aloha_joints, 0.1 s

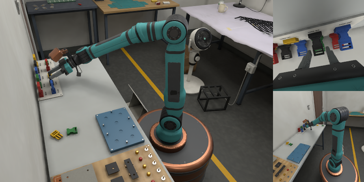R joints 62 1 118 91 34 -108, 516 -579 919, 84 -37 -39, 41 91 0, 47. Base. Camera 1007 482 1632, -61 -51 -60, -66 75 4
[1.077, 0.022, 2.051, 1.588, 0.597, -1.883, 0.43, 0.000, 0.000, 0.000]

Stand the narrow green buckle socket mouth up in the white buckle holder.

[1.078, 0.016, 2.045, 1.568, 0.598, -1.860, 0.43, 0.000, 0.000, 0.000]
